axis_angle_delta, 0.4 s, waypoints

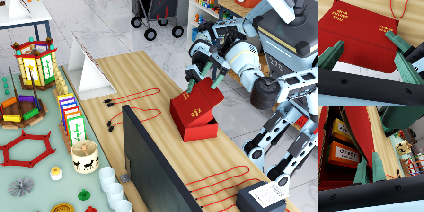R 518 -112 125, 59 72 -35, 54 -4 84, 7. L 461 -57 208, 50 -3 -86, -5 -100 0, 100. Base. Camera 1159 1131 987, -30 -77 -56, -93 36 1

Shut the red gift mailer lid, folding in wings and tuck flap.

right position: 0.0 0.0 0.0; rotation: 0.70 -0.71 -0.10 0.1; gripper: 0.6
left position: -1.2 0.0 -2.4; rotation: 0.32 -0.20 -0.93 0.1
